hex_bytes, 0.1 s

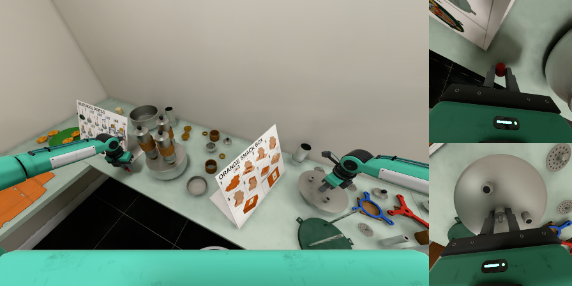R 513 632 301, 0 100 -1, 88 1 48, 27. L -479 674 436, 0 100 0, 100 0 -3, 23. Base. Head 0 47. Camera 722, 0 73 68, 100 0 0

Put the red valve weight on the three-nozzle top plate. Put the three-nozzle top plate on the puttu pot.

83C7B36EF8027FE836FFF7FE80374D800800800FFF800800800800800
